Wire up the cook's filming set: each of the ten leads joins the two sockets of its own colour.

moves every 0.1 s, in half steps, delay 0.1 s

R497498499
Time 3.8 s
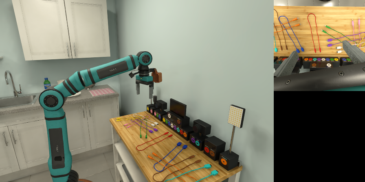C516 R511577477500600500437500578110

R498502501502506499500
R499510503503514496500
R501530506506534488500
R504554509510560480460
R504576513513584472460
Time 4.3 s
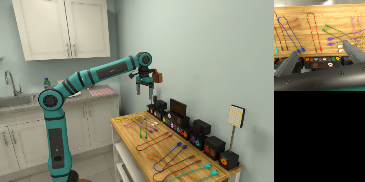C516 R511578477502600501443500582110

R505588515513600463460
R506594517508606461460
R504596518502608459464
R504596518496606460500
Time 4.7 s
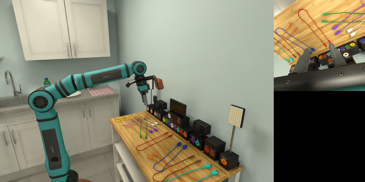C516 R512592479520598501490501600037

R502594519492604460500
R500592518486602462500
R501592520481602465500
R501594520476604469500
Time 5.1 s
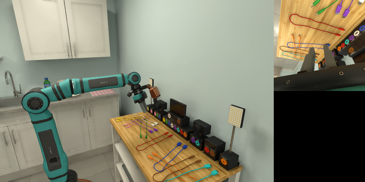C516 R513607482535591480548501588022

R502596521469606473500
R500602522465610477500
R499616525461610483500
R499624525463604489500
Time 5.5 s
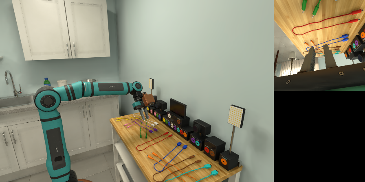C516 R514623485527580447589501546022

R499622521468586493500
R498606514477564498500
R496574506485538501500
R496542502
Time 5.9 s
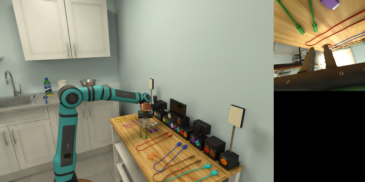C516 R514643489498568426600499497022

R496516500
hold
hold
hold
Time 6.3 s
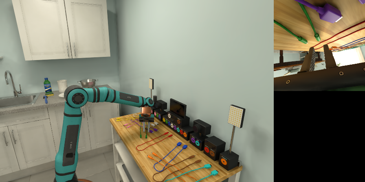C516 R514649489492565425599500489022

hold
hold
hold
R497496499
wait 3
R499514494502500499500
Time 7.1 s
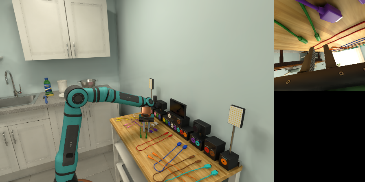C516 R514649490492565425599500489022

R499528489
R498538486504500500500
R498538487
R497528490
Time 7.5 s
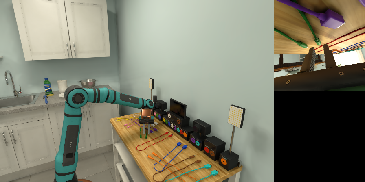C516 R514653488492566426599500489022

R497518495
hold
hold
hold
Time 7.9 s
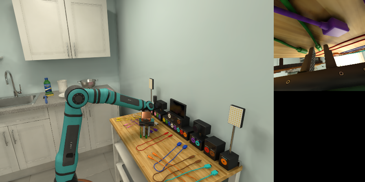C516 R514656487492567426599500489022

R499498498502498499478
hold
hold
R497498499500500500500
hold
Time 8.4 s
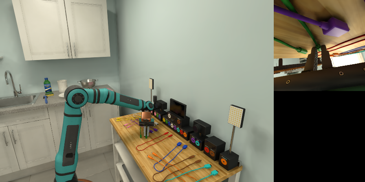C516 R514656487493567427600500490011

hold
R497472499
R500446500
R501408502500496500500
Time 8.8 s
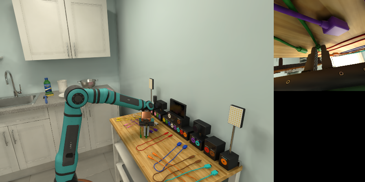C516 R514655487492567426599500490011

R503384507500486500500
R512368521500460500500
R525360537499432498500
R534358552499408498500
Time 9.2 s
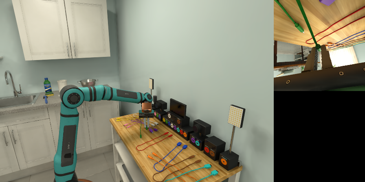C516 R515637489501568426600501502011

R544360563499394498500
R552368575499386498500
R558384583499382498500
R569430591499380498500
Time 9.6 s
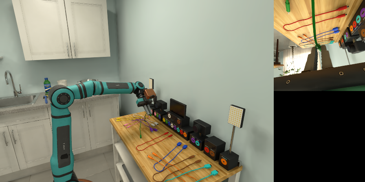C516 R523616499540568438583501556011

R574482593501380497500
R572544585501380497500
R562586572503384496500
R549606554504394498500
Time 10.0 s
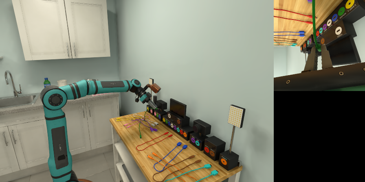C516 R535614513569568475532502595011

R535606541504408498500
R531600532504420498500
R531596527504432498500
R534596524504442498500
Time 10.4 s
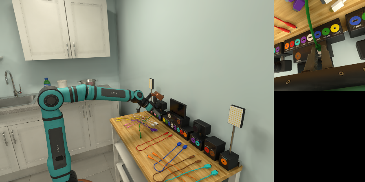C516 R541630520573568513481502598011

R537588522504458498500
R538578519502474499500
R532560516
R520540510
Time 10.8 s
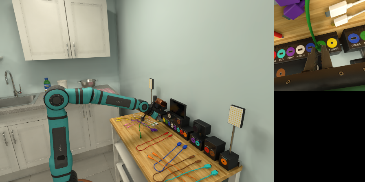C516 R547645524568567530459501591011

R510520506
hold
hold
hold
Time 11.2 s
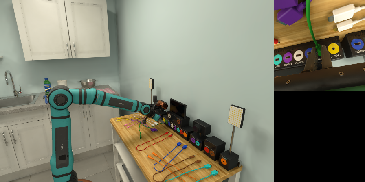C516 R550649525568567531458501591011

R504498503
R507496505502498499500
R513496509
R516496510
R520498510
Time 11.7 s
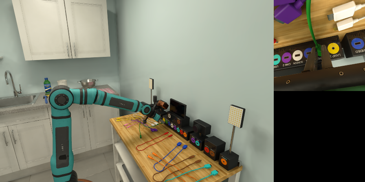C516 R551649525568567532457500591011

R520498510
R523496511
R523498511
R520498510
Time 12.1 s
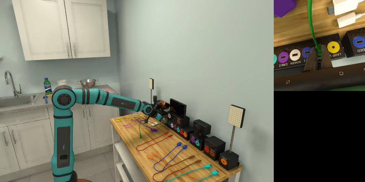C516 R554649527567567532457500590011

hold
hold
R504498503
R496498497
R495498498
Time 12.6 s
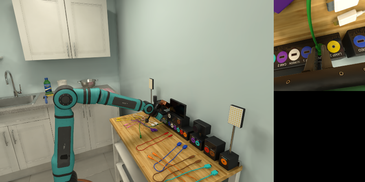C516 R555648527566568531457500590011

hold
R495498498
hold
hold
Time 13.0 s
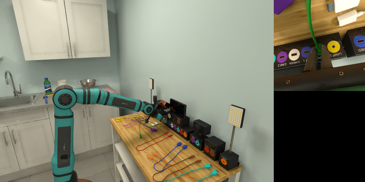C516 R555649527568566532457500590011

R497498499500500500510
R500498500501500502508
R500498500
hold
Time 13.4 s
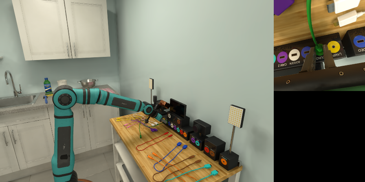C516 R555649527568566532457500590019

hold
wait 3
R488480494
R480464490
R471446485499502498500
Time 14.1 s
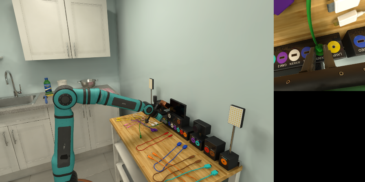C516 R555649527567567532457499590019

R465440483499504498503
R464452480499514498500
R464470475500526500500
R462484472500538500500
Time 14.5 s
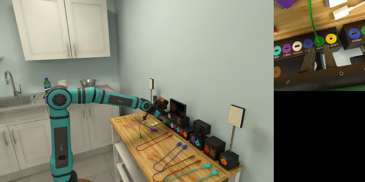C516 R550640525568566530459500591022

R463492469501546497500
R459494466500552496500
R452496461500562496500
R447496455500570496500
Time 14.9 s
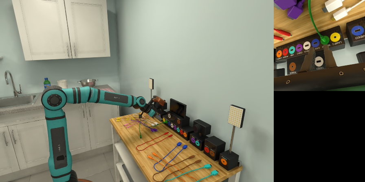C516 R544639520574566514481500598022

R438494446499584494500
R427494437498598492500
R416494432497608493500
R410496428495614494500
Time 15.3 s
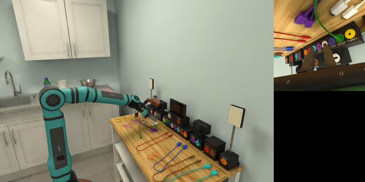C516 R534639513575564482524500597022

R407496427496616495500
R405500428494618496500
R405510428495616498500
R405524433493614499500
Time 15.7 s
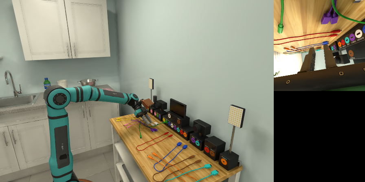C516 R520638501552561440576498565022

R418538442494600501500
R434550456495578503500
R457546472497550504500
R477536484
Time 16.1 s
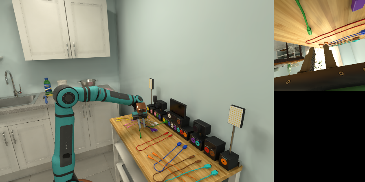C516 R506644492512559420599498514022

R490520494499512503500
hold
hold
hold
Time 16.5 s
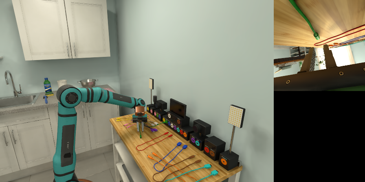C516 R504648490502558419600499502022

R497498499
hold
R497502499
R497516495501498502500
R497530490
R498538487
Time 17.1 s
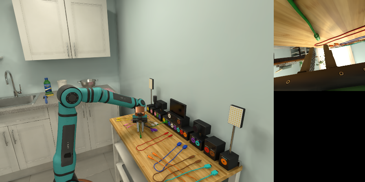C516 R504649490502558419600500502022

R498536487
R500526491
R499516494
hold
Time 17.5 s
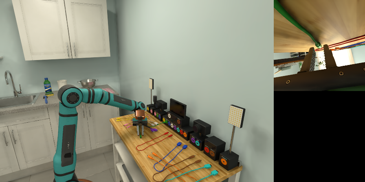C516 R504655488502558419600500503022

hold
hold
R497498499500500500478
hold
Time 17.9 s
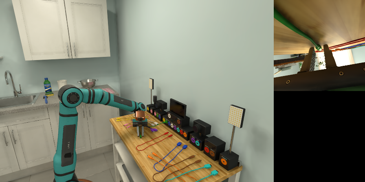C516 R504656488502558419600500503022

hold
hold
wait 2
R500472500
R500444500500498500500
